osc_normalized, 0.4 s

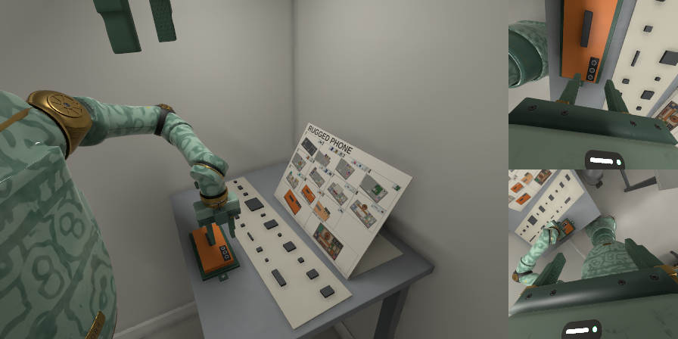R 344 54 598, 0 0 -100, 0 -100 0, 110. L 321 292 90, 0 0 -100, 93 38 0, 45. Base. Camera 448 -245 603, -4 87 -50, 100 -1 -8

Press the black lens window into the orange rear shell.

[0.000, 0.000, 0.000, 0.000, 0.000, 0.000, -1.00, -0.004, 0.002, 0.488, 0.000, 0.000, 0.000, 0.19, 0.000, 0.000, 0.000]
